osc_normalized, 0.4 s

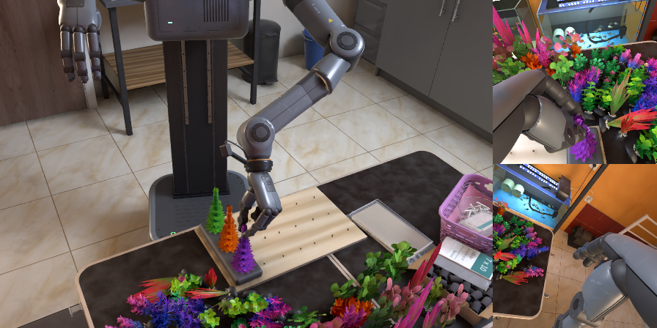R 499 -234 515, 0 0 -100, 100 0 0, 96, tips 17 -13 122, 29 106 123, 6 107 125, -18 107 121. L 641 61 152, 16 -44 -88, -82 -56 13, 0, tips 15 -35 123, 24 -55 125, 6 -45 63, -14 -43 57. Camera 1417 -81 929, -79 14 -60, 15 99 3

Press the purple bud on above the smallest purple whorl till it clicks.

[0.000, 0.000, 0.000, 0.000, 0.000, 0.000, -1.00, 0.000, 0.000, 0.000, 0.000, 0.000, 0.000, 0.000, 0.000, 0.000, 0.000, 0.000, 0.000, 0.005, -0.003, 0.054, 0.000, 0.000, 0.000, 1.00, 0.000, 0.000, 0.000, 0.000, 0.000, 0.000, 0.000, 0.000, 0.000, 0.000, 0.000, 0.000]
